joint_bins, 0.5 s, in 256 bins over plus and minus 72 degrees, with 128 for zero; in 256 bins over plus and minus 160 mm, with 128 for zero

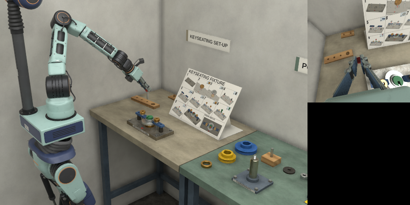R joints -63 43 -70 125 109 33 94, 594 48 184, 65 2 -76, 4 -100 1, 13. Torso joints 424. Base. Camera -692 -1642 988, 57 72 -39, 78 -62 -1

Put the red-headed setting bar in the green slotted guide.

138 122 115 149 135 145 97 12 128 128 128 128
